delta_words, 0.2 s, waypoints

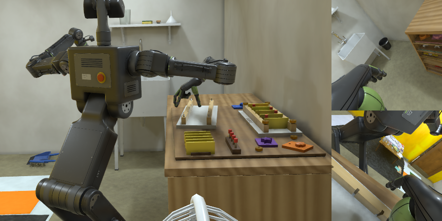R 98 365 1843, -4 100 1, -100 -4 1, 96, tips 15 -11 124, 23 102 125, 6 105 126, -10 40 73, -21 39 68. L -442 208 2281, 0 100 0, -51 0 -86, 96, tips 15 12 123, 21 -106 124, 4 -106 125, -13 -107 122, -28 -104 102. Base. Camera 445, -1 21 98, 100 3 0

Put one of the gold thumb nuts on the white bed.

R right 0t500499500i501504498m500501500r500501494l500501495 L right 0 B500500500
